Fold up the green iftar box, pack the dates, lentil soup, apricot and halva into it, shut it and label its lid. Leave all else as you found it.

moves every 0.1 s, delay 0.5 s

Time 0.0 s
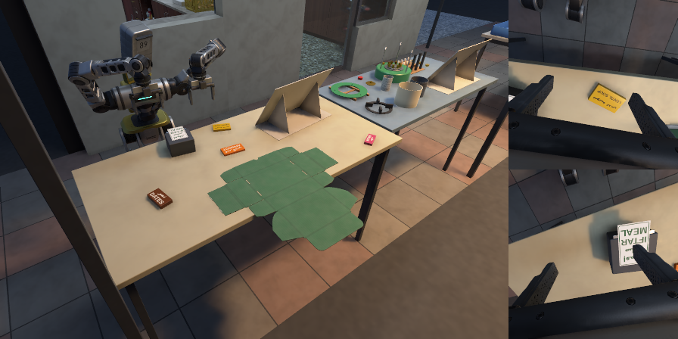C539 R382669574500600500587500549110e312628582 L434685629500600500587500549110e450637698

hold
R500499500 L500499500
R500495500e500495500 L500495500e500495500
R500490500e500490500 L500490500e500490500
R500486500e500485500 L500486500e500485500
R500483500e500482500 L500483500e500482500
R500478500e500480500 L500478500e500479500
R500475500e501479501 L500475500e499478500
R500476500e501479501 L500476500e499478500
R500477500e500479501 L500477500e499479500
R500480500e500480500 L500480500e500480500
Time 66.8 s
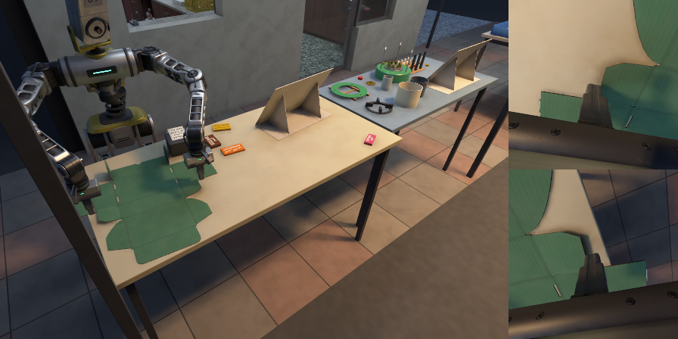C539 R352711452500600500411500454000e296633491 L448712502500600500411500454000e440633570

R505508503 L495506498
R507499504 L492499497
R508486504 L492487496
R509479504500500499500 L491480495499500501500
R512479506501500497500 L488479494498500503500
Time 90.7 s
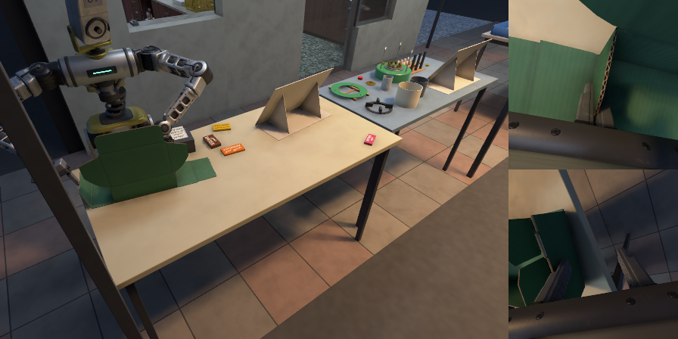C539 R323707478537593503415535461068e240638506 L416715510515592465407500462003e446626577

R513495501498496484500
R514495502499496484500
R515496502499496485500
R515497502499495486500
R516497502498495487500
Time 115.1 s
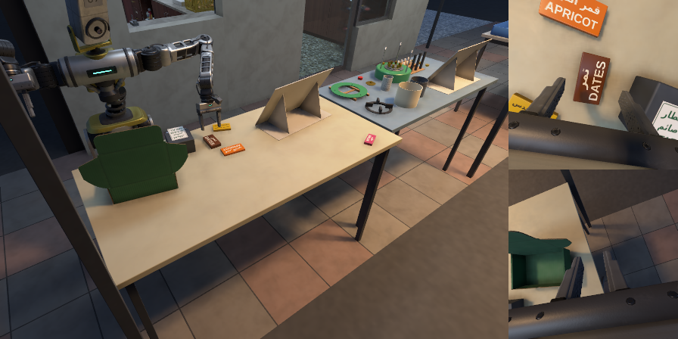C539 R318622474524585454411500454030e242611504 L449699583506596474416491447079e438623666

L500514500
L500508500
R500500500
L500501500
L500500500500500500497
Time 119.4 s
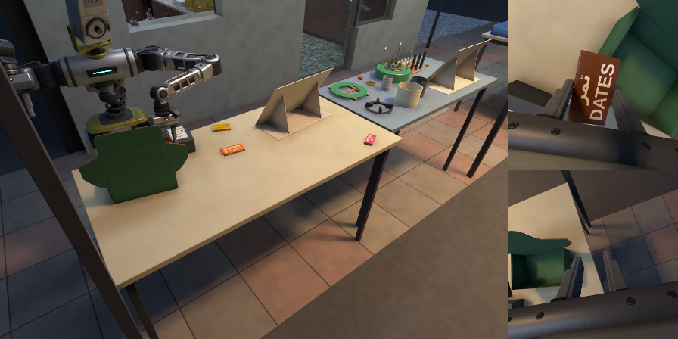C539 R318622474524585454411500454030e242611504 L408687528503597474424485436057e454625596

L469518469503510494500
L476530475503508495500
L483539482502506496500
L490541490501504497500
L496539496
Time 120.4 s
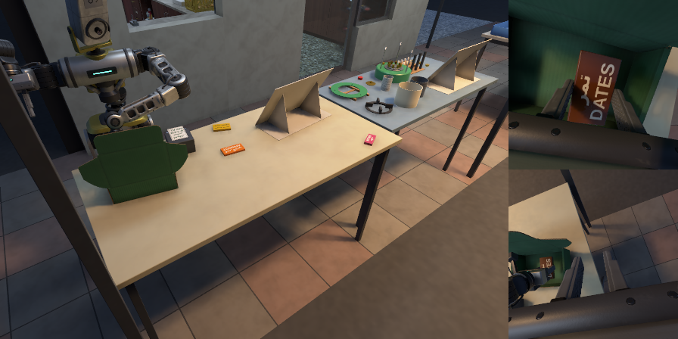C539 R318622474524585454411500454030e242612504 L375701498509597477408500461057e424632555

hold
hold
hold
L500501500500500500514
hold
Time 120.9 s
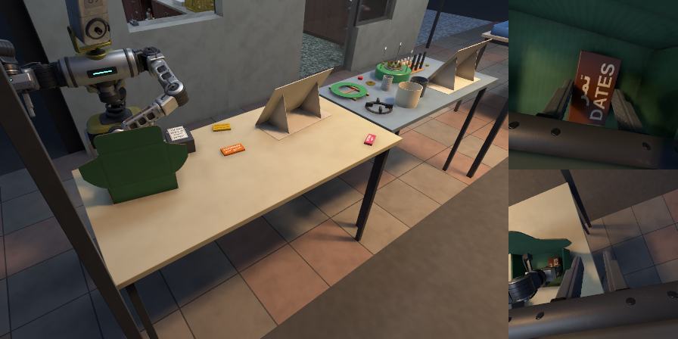C539 R318622474524585454411500454030e242611504 L374715498510597477408500461057e422639554

L500500500
hold
hold
L500499500
L500496500
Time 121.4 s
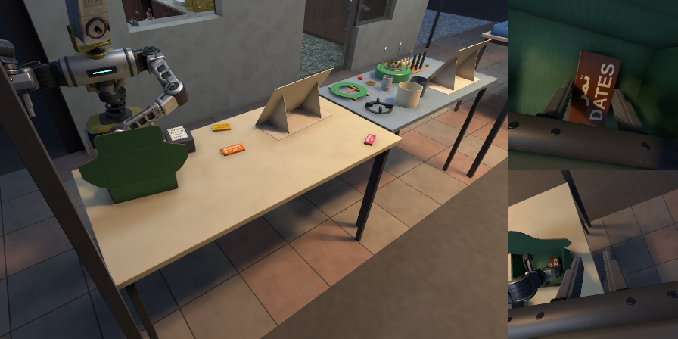C539 R318622474524585454411500454030e242611504 L374715498509597477408500461069e422639554

L500485500
L501472501500500500508
L504461505501502500500
L509455509503505500500
L517457517505508501500
L523463525506512501500
L529471530507515501500
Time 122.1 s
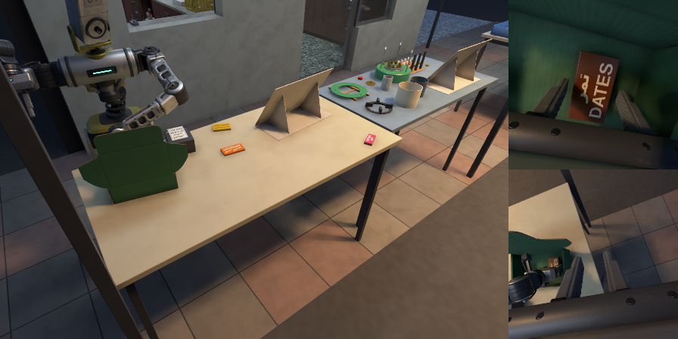C539 R318622474524585454411500454030e242611504 L375712498509597477408500461071e423637554

L532478533508516502500
L534484535507516502500
L535488536506517502500
L537492536505518501500
L538494536504518501500e522495544
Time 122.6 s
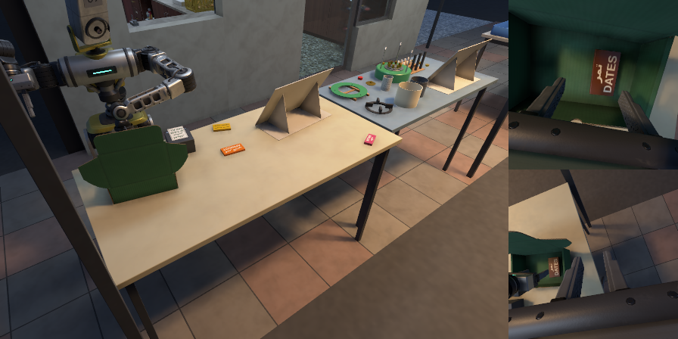C539 R318622474525585454411500454030e242611504 L381690505506598482404501473079e433625561

L538496535503517500500
L539498535502517499500
L539500536501518499500
L539501536500518498500
L538503536499517497500
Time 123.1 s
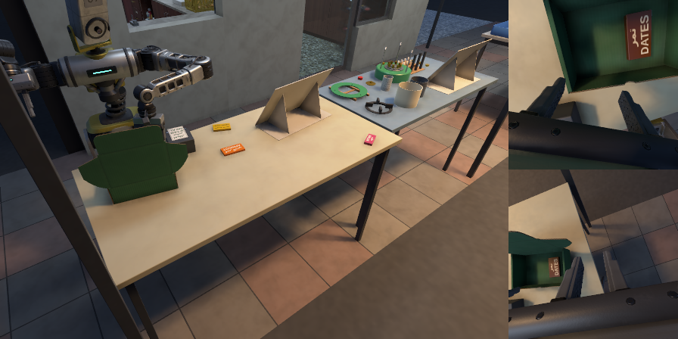C539 R318622474525585454411500454030e242611504 L400681525499600492400499505079e449621582

L537504537498517496500
L536505539498518496500
L534506540499518496500
L531506541500518497500
L528507543500518497500
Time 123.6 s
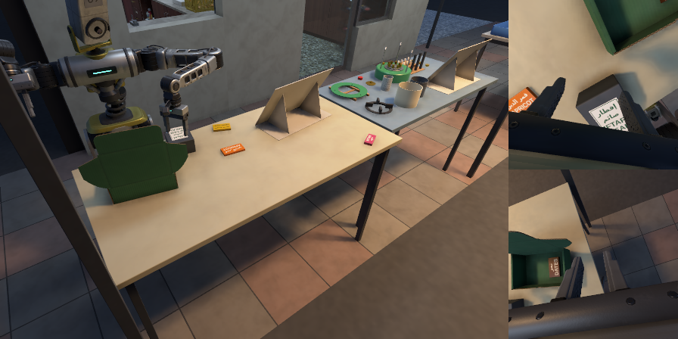C539 R318622474525585454411500454030e242611504 L421680544498600495407500537079e457621610

L525507545501518497500
L523507547502518498500
Re500499500 L521508548502518499500e471504544
L519509549503518499500
L518510549503519499500
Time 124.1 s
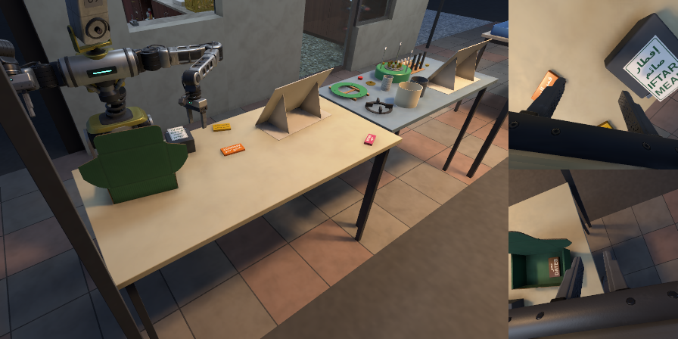C539 R318622474525585454411500454030e242611504 L439683566502600492424506565079e453624641

L516512549504519500500
L514516547504518500500e472497524
L513520544503516501500e476499518
L509522533503511501500e487498510
L505522520502507500500e496498503
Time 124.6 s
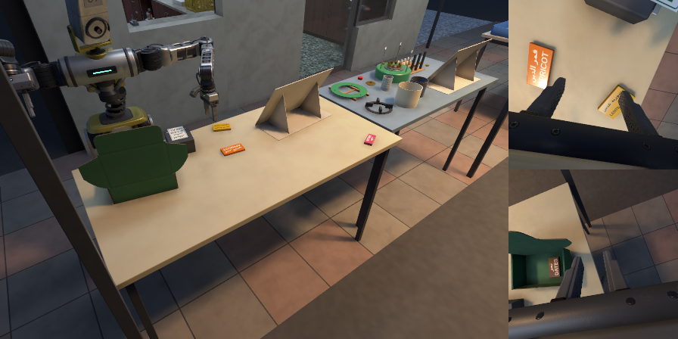C539 R318622474525585454411500454030e242611504 L451687592502600494450507587079e437625666

L502514508e500499501
Le500501500
hold
hold
hold
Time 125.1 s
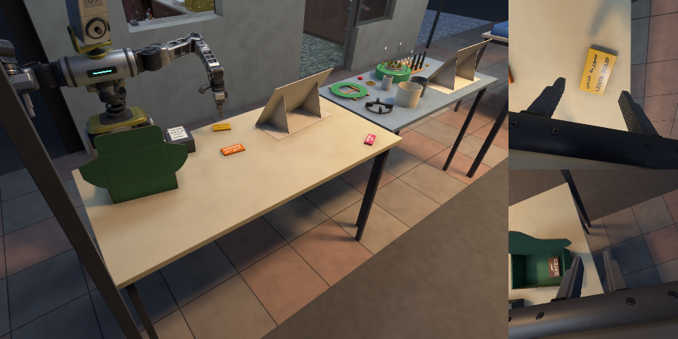C539 R318622474524585454411500454030e242612504 L458697616500600499478501598079e424624678

hold
L500511499500501500503
L499522497
L499527497
L499526498
Re500500500 L499524498e509504492
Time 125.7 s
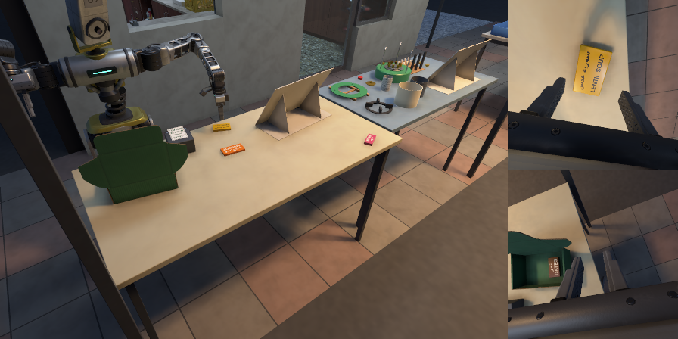C539 R318622474524585454411500454030e242611504 L458700618500600500481500598079e423624678

L500521499500500500497e508504493
L500514500e506503494
L500508500500500500497
hold
L500501500500500500497
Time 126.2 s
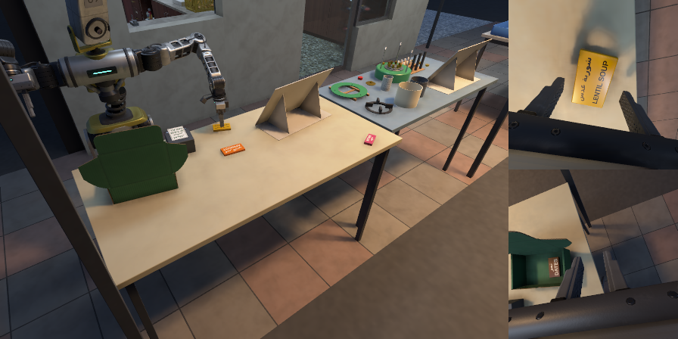C539 R318622474524585454411500454030e242611504 L458711617500600500482500598082e428624675

hold
L500500501500500500497
hold
L500500500500500500497
hold
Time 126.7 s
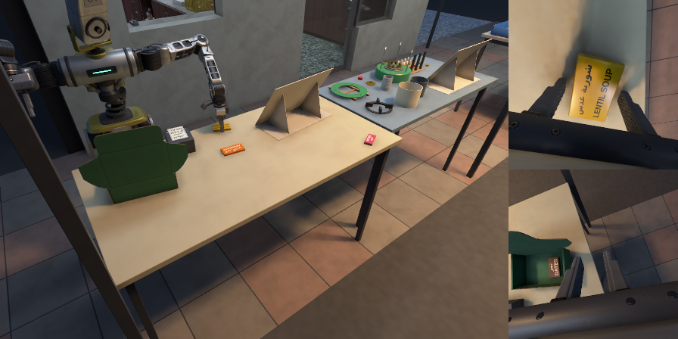C539 R318622474524585454411500454030e242611504 L458718617500600500482500598076e431625672

L500500500500500500497
hold
L500500500500500500497
hold
L500500500500500500497
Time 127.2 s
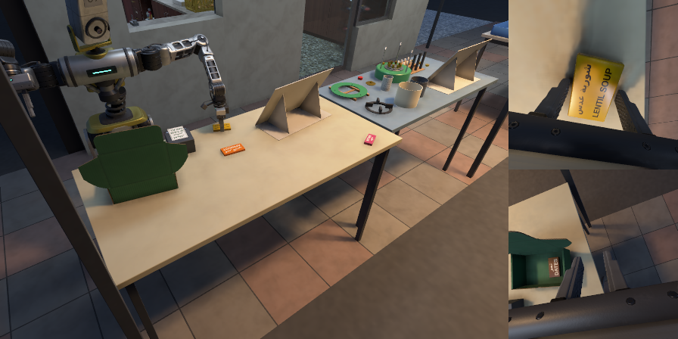C539 R318622474524585454411500454030e242611504 L458718617500600500482500598067e431625673

hold
L500500500500500500497
hold
hold
hold
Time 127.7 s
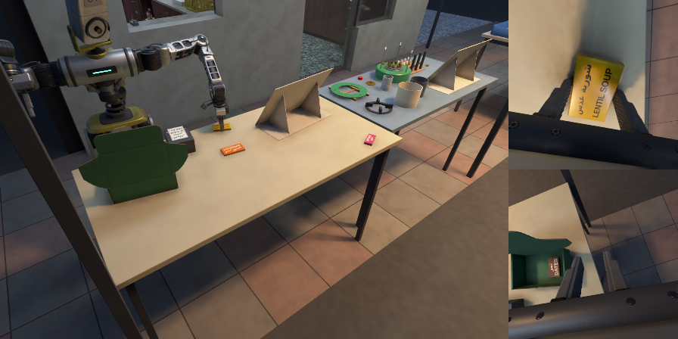C539 R318622474524585454411500454030e242611504 L458718617500600500482500598061e431625673

hold
L500492500
L500482499
L498468494500502500500
L496458488500504501500e493500506
L493459477500508501500e503503497
L491466466500511501500e515503488
L488476458501514502500
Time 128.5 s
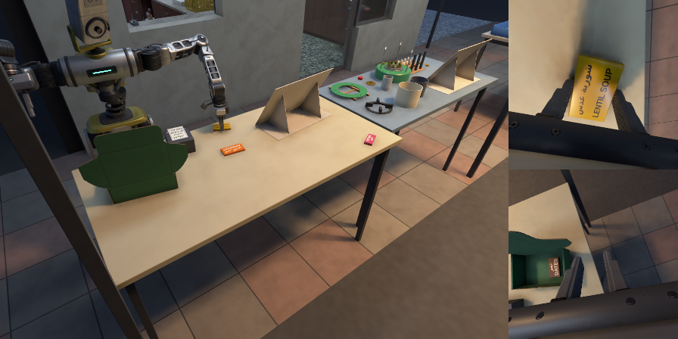C539 R318622474524585454411500454030e242611504 L458716617500600500482500598057e430625673

L486483454501515502500
L485489452500516502500
L484494452499516502500
L483497453500516502500
L482499453500517501500
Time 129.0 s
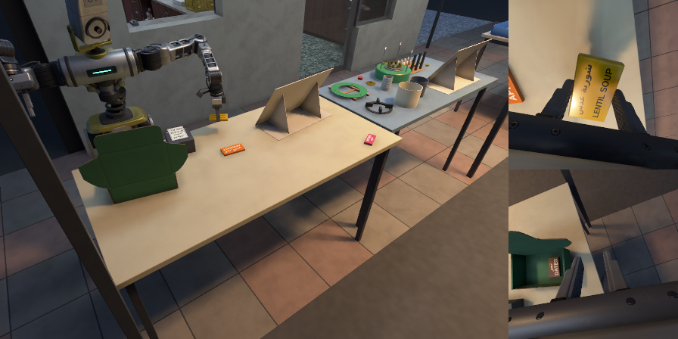C539 R318622474524585454411500454030e242611504 L455697607499600500493500600057e431625673

L480501453500517501500
L478502454500517501500
L476502455501517501500
L474501457501517501500e509497445
L470500460500517500500e503497446
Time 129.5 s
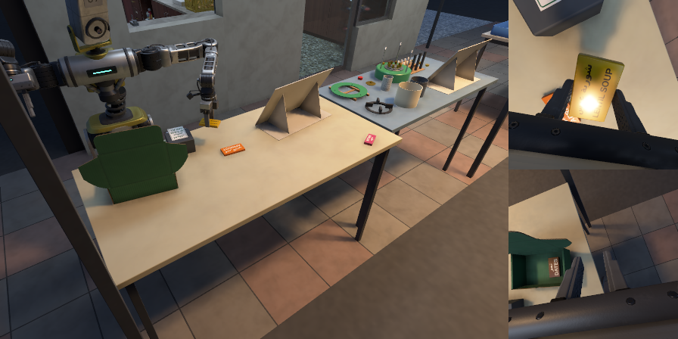C539 R318622474524585454411500454030e242611504 L447692582495600501523500597057e448624652

L468499462500517500500e499498447
L467497463500516500500e495498448
L466494462499515499500
L466492462499514499500
L467491462498514500500
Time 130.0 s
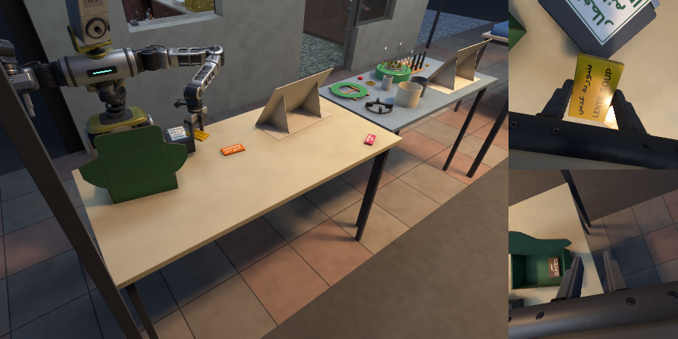C539 R318622474524585454411500454030e242611504 L435693556495600505553499585057e457624622

L468493462497513500500
L469496461497513499500
L470503461497513499500
L471512463497512500500
L477526469498509500500
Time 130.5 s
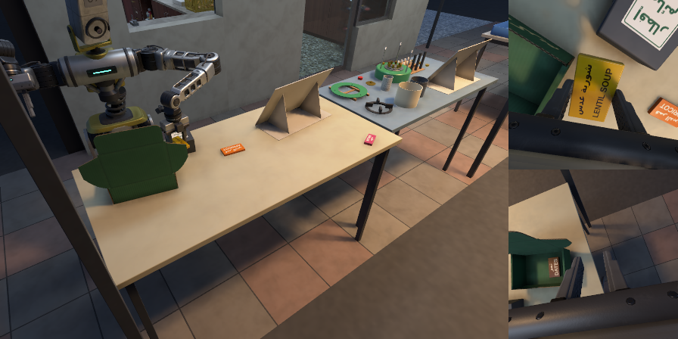C539 R318622474524585454411500454030e242611504 L417690535498600506576498565057e454623594

L484537477498507499500e480517478
L491540487498504500500e486516486
L496538494e491518493
L499534498499500500500
L500529500
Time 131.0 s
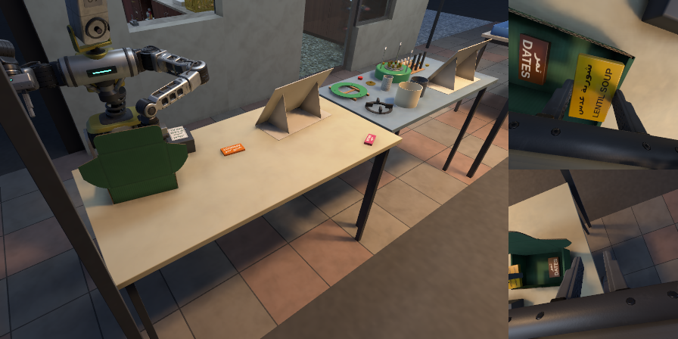C539 R318622474524585454411500454030e242611504 L401691514499600502589500545057e442625571

L501519501
L501511501
hold
L500501500
hold
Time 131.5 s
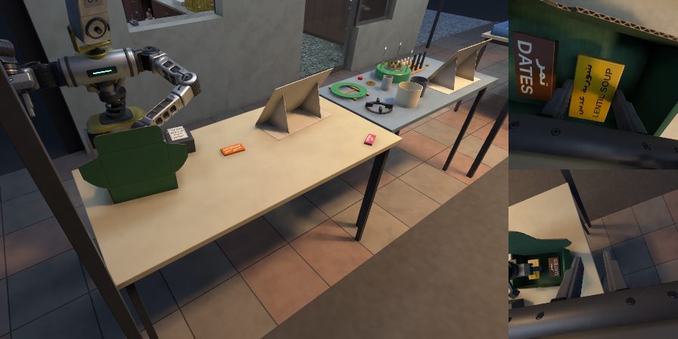C539 R318622474524585454411500454030e242611504 L395711507500600500592500539057e435634563

hold
L500500500500500500514
hold
hold
hold
L500499500
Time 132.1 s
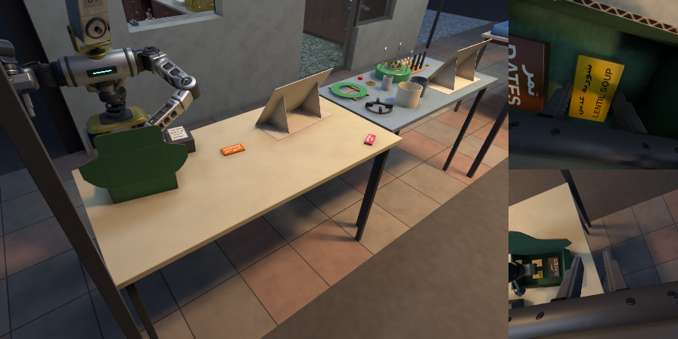C539 R318622474524585454411500454030e242611504 L396717507500600500592500539057e434637563

L500498500
L500491500
L500479500
L502466502500498500507
L505456506500495500500
L509457512500491500500
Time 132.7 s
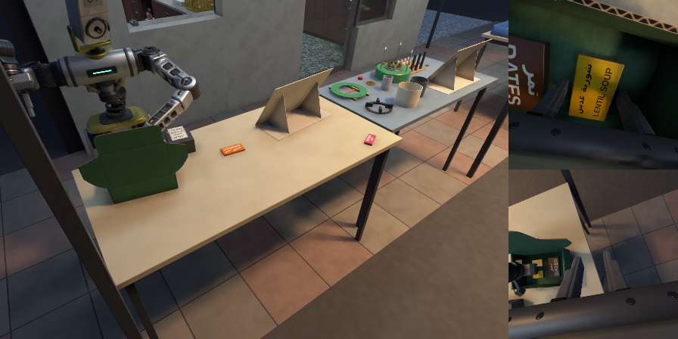C539 R318622474524585454411500454030e242611504 L396716507500600500592500539071e434637563

L513466518501486499500
L517477522501482499500
L519486522501481500500
L519492522500482500500
L520496523500482499500
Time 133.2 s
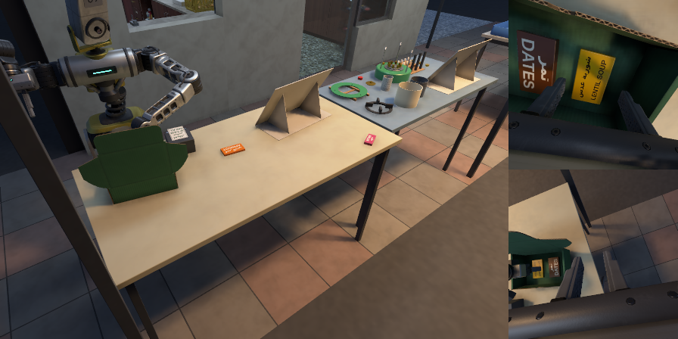C539 R318622474524585454411500454030e242611504 L397703508500600499591500542078e437630566

L521499523501482499500
L522501523501482500500
L524503523500482500500
L525505524500482499500
L527506524500482499500e511499531
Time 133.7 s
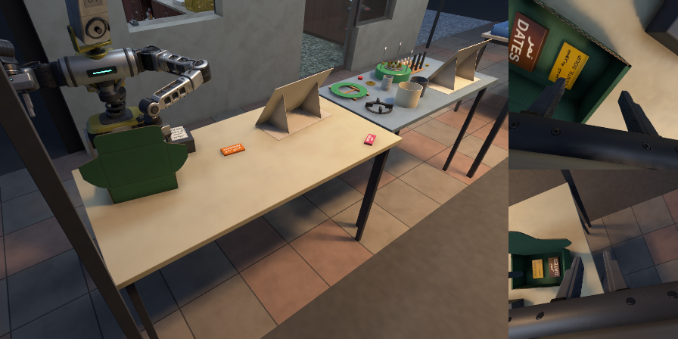C539 R318622474525585454411500454030e242611504 L405690519501600500573499568078e446624577

L530507524500482500500e510499535
L534507525500482500500e508501537
L537508526500482500500e506502538
L540509526500482500500
L543509525500482500500
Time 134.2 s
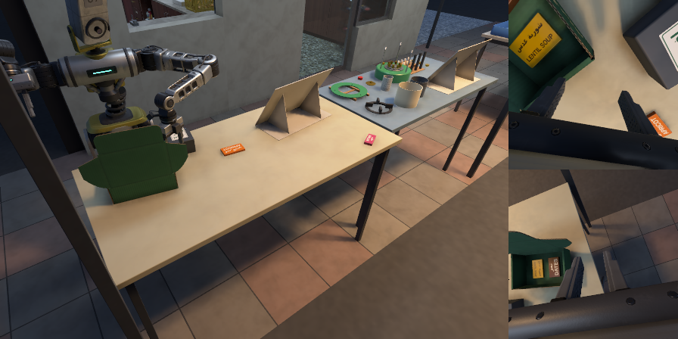C539 R318622474525585454411500454030e242611504 L418691532502600501546499589078e453624593

L545506524499482500500
L546502523499482500500
L546499522500482500500
L544495521500482500500
L542494519500482501500
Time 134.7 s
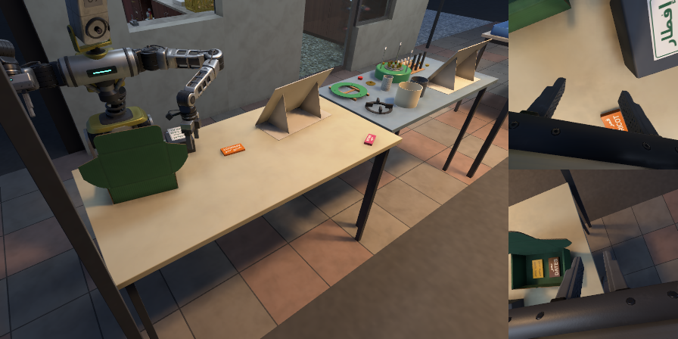C539 R318622474525585454411500454030e242611504 L437695547502600501513499599078e457624613

L541495518500482501500
L534504514500485500500
L522514509500490500500
L511516504500495500500
hold
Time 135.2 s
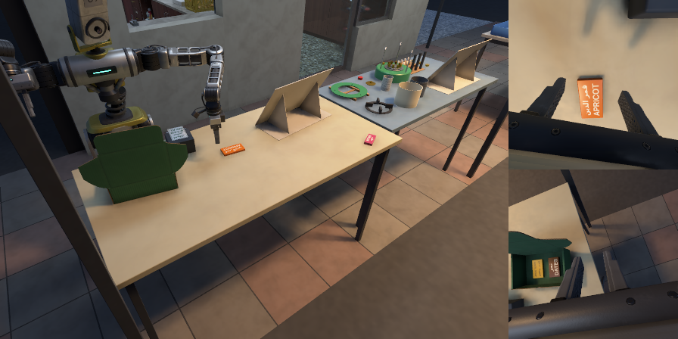C539 R318622474524585454411500454030e242611504 L461696559501600500478500598078e456625630

L500502500
hold
hold
hold
L499511498
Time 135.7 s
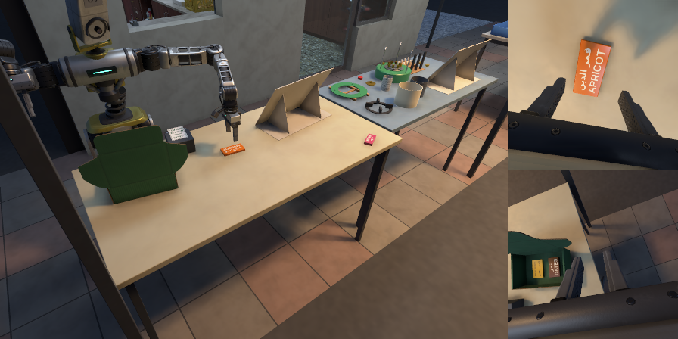C539 R318622474524585454411500454030e242611504 L476699566499600500456500590078e455626632

L499522496
L499527496
L499526496e502503489
L499524498
L500520499499500500497
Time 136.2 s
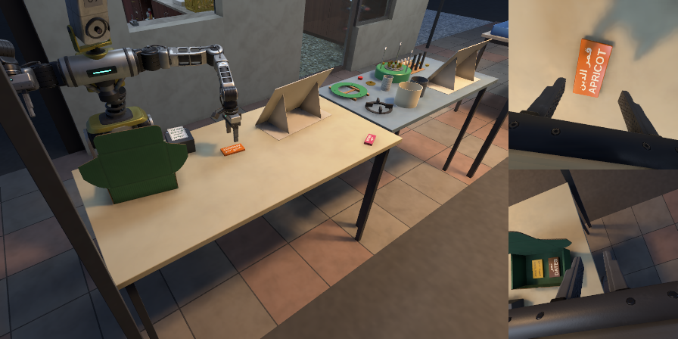C539 R318622474524585454411500454030e242611504 L476700566500600500456500590078e455626632

L500515500
L500508500
L499503500500500500497
hold
L500500500500500500497
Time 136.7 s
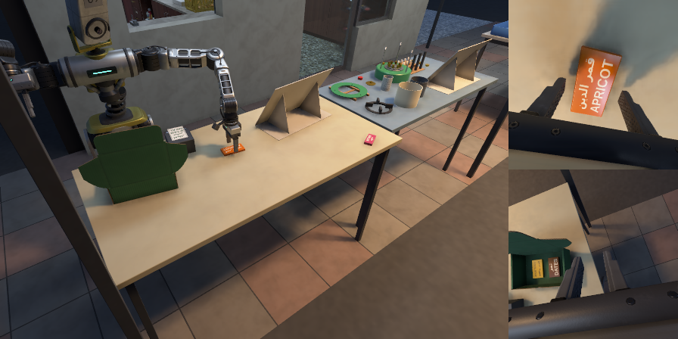C539 R318622474524585454411500454030e242612504 L476714564500600500456500590078e456628627

hold
L500500500500500500497
hold
L500500500500500500497
hold
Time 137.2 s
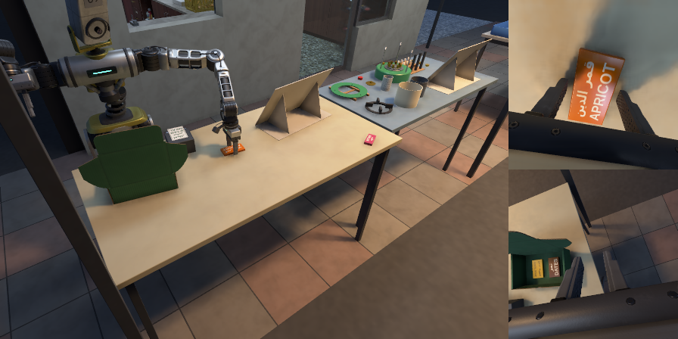C539 R318622474524585454411500454030e242611504 L476717564500600499456500590069e456629626

L500500500500500500497
hold
L500500500500500500497
hold
L500500500500500500497
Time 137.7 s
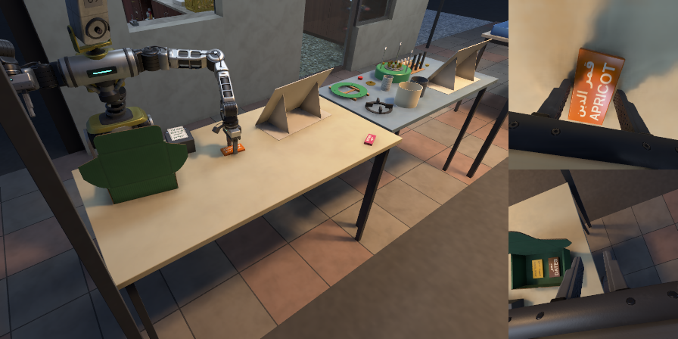C539 R318622474524585454411500454030e242611504 L476717564500600499456500590063e456629626

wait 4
L500492500
L500482500
L498467497501502499500
L495456494501505499500
L489456488501510499500
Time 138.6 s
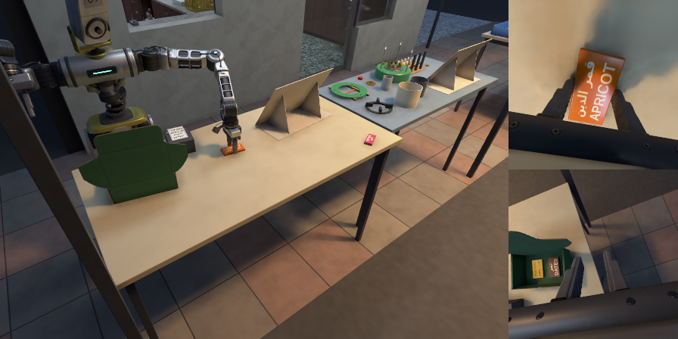C539 R318622474524585454411500454030e242611504 L476717564500600499456500590056e456629626

L484464482502515498500
L482475479503517498500
L481484479503518498500
L479490479502518499500e503495479
L478495479502518499500e501495478
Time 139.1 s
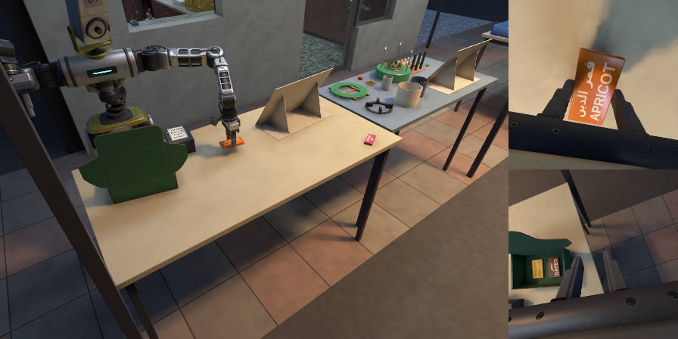C539 R318622474524585454411500454030e242611504 L475704563501600500459500591056e456626629

L477498479502517499500e499497477
L476500479502517500500e500500477
L473501479501518500500e499500478
L469503480500518501500e498499479
L463504481498517502500
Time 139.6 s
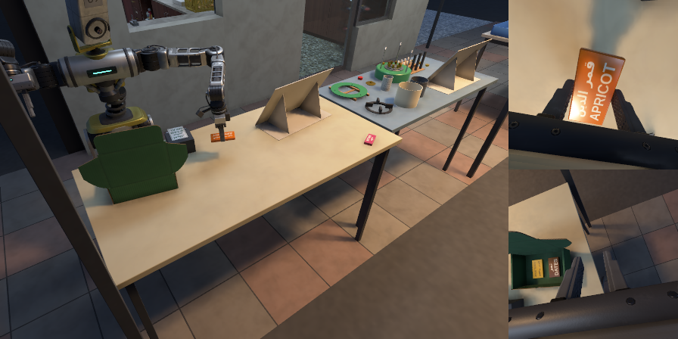C539 R318622474524585454411500454030e242611504 L465692552504600504489497599056e457624621

L458503482497517503500
L455500482497517504500
L455497481497517504500
L457494479497517503500
L460491479498518501500
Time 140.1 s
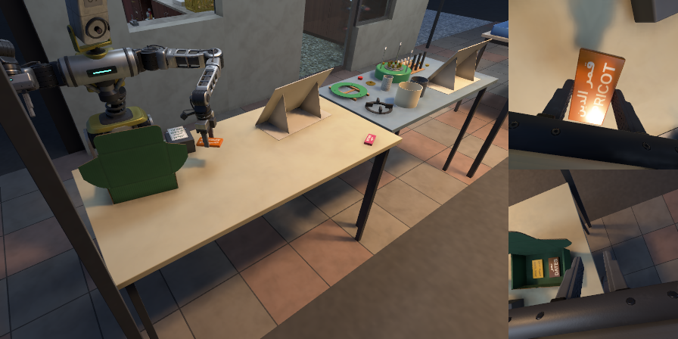C539 R318622474524585454411500454030e242611504 L451692541506600504523494597056e457623609

Re500501500 L463490478499518501500e489494468
L465490478500517501500
L468491477501517500500
L469494477501518500500
L469500477500518500500
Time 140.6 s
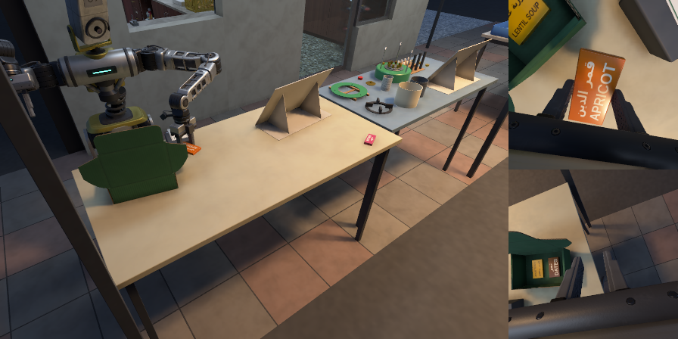C539 R318622474524585454411500454030e242611504 L427691530501600498553502585056e455624597

L470509478501517499500
L474522480501516499500
L479534483501513500500
L487539489500508500500
L494537495500504500500
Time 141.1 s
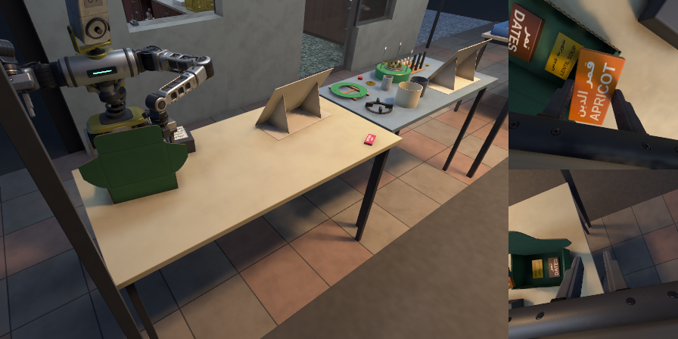C539 R318622474524585454411500454030e242611504 L409687517499600498578502562056e447622579

L499533499
L500528500
L500519500
L500511500
L500505500
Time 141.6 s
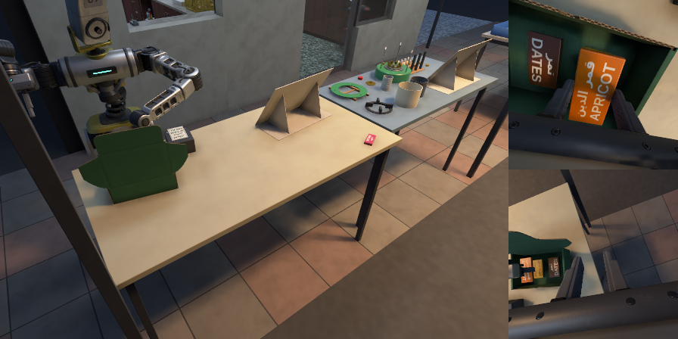C539 R318622474524585454411500454030e242611504 L396700507500600500592500540056e437629565

hold
hold
L500500500500500500514
hold
hold
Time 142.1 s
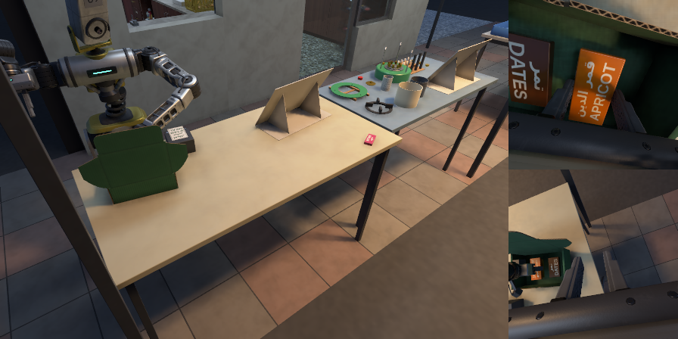C539 R318622474524585454411500454030e242611504 L396713507500600500592500538056e434636564

hold
L500499500
L500498500
L500490500
L500479500
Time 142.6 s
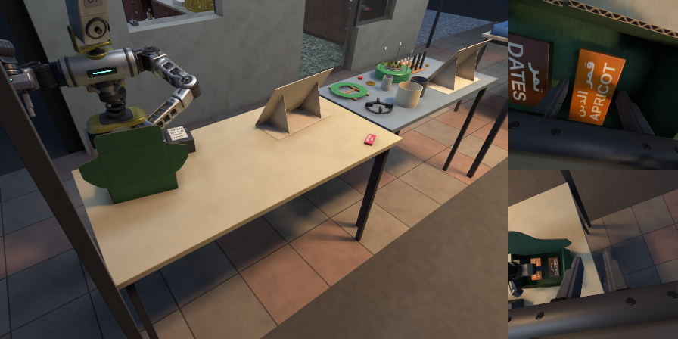C539 R318622474524585454411500454030e242611504 L396714507500600500592500538070e434636564

L501466501499497499500
L502455504499491499500e509474506
L502455507498484499500e510473508
L504465509497477499500
L505476511497473500500
L505482511496471500500
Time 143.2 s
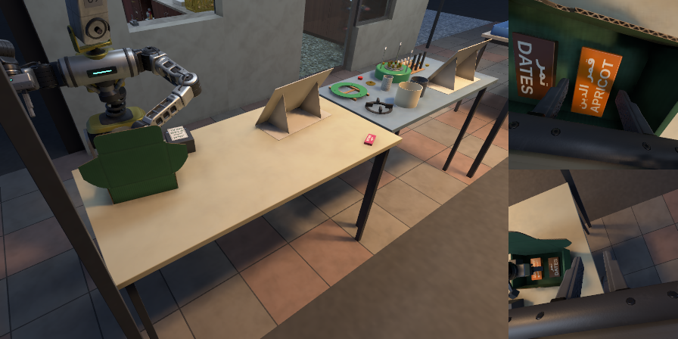C539 R318622474524585454411500454030e242611504 L396707507500600500592500539070e435634564

L505487511496471500500
L505489511496472500500
L506491510495472501500
L506492510495472501500
L506492510495472502500
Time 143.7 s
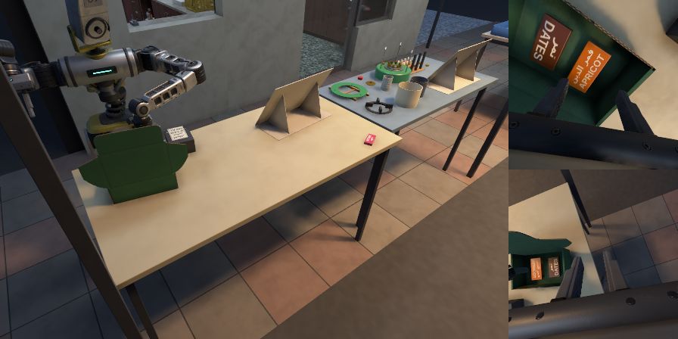C539 R318622474524585454411500454030e242611504 L398688511502600495571502571070e441623569

L506492510495472502500
L507492510495472502500
L507491509494472502500e506493512
L507490508494472503500
L507488509494472504500
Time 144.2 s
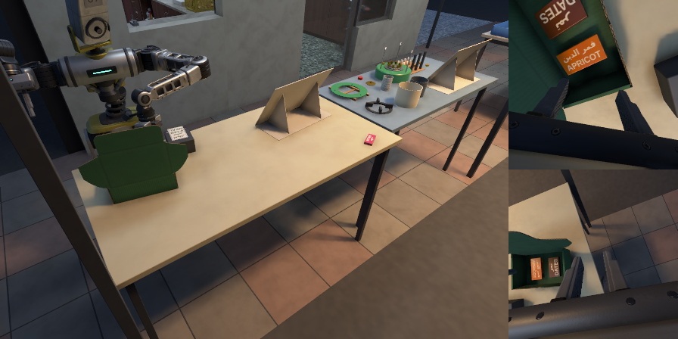C539 R318622474524585454411500454030e242611504 L400682517506599488525510596070e445620576

L508485508494472504500
L509483508493472504500
L510481507493473504500
L511479507493473505500
L511475506492473505500
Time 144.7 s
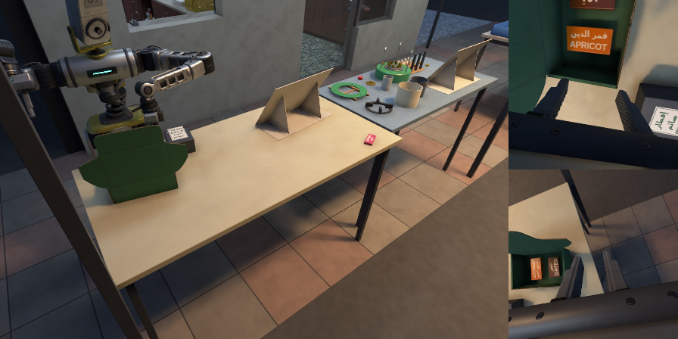C539 R318622474524585454411500454030e242612504 L404677522510598481472521594070e449617583

L512473506492473505500
L514470505492473506500
L515467505492474507500e503488518
L517464505491474507500
L519462505490474507500
